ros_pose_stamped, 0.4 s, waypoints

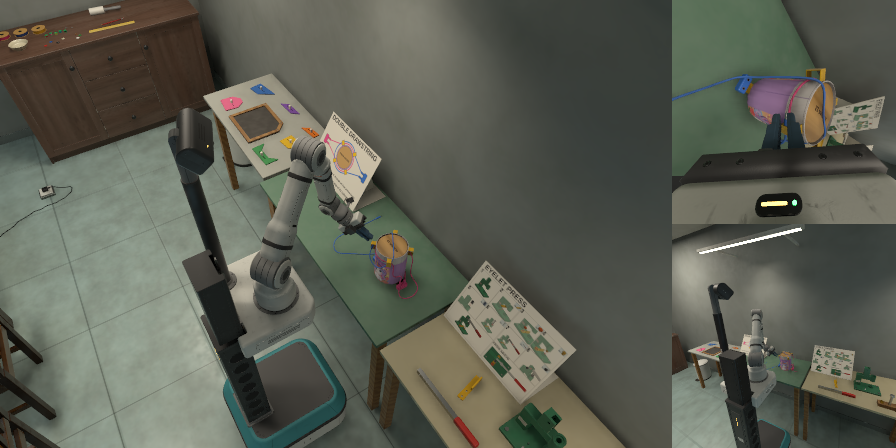R 518 86 184, 51 -51 -69, 49 -49 72, 8. Base. Camera -224 -936 1718, 33 57 -76, 86 -52 -2
pose: {position: {x: 0.5177, y: 0.0858, z: 0.1836}, orientation: {x: 0.850, y: 0.350, z: 0.150, w: 0.364}}
gripper: {position: 0.0083}
base: {forward: 0.0000, left: 0.0000, turn_left: 0.000}

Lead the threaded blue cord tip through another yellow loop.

pose: {position: {x: 0.5314, y: 0.0739, z: 0.1698}, orientation: {x: 0.846, y: 0.352, z: 0.155, w: 0.371}}
gripper: {position: 0.0092}
